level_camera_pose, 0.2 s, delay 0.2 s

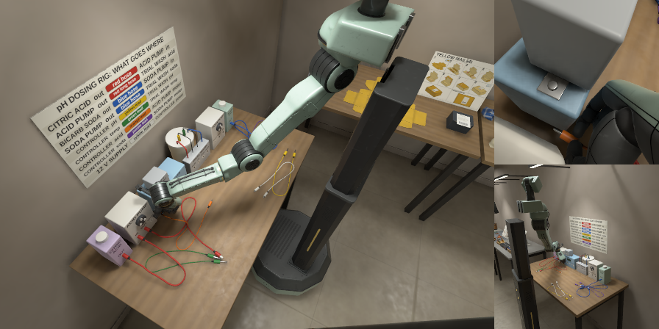R -347 1069 560, -42 87 -26, 40 43 81, 1, tips 23 38 129, 25 63 131, 8 54 76, -14 52 67. Base. Camera 1976, 2 78 62, 100 -3 0
R413767390458587474540543581001t500500500i500500500m500500500r500500500 B500500500

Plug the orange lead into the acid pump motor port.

R411767391457587476540543581000t501511496i502489493
